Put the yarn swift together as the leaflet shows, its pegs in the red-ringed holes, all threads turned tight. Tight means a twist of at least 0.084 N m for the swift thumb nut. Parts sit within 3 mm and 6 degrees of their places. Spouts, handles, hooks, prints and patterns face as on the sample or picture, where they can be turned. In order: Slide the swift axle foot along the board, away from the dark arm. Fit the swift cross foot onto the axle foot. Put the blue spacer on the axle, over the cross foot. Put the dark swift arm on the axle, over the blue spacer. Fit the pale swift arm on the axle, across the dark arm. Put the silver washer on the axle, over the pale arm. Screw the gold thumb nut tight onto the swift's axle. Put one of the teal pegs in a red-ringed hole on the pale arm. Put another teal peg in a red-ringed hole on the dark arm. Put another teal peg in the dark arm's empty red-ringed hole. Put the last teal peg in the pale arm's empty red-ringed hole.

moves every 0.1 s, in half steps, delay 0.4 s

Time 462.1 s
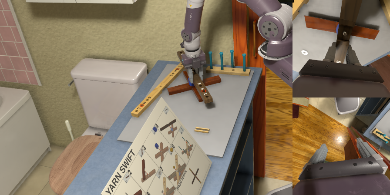C534 R650693657501600500404501471094e671586615 L517750634500600499598500520034e537628616

L499498499501510501500
L493498499501520501500
L490496499501528499500
L489496497500532500500
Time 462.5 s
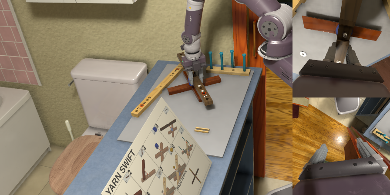C534 R650693657501600500404501471094e671586615 L517753634500600499598500520034e537630617

L490498499501526501500
L496498499501518501500
hold
L501496499500502500500
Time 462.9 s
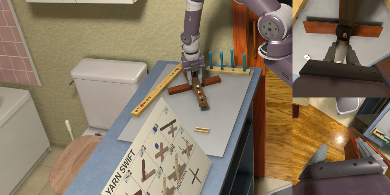C534 R650693657501600500404501471094e671586615 L515753634501600500600499506034e536631617

hold
hold
L501498499500500500515
hold
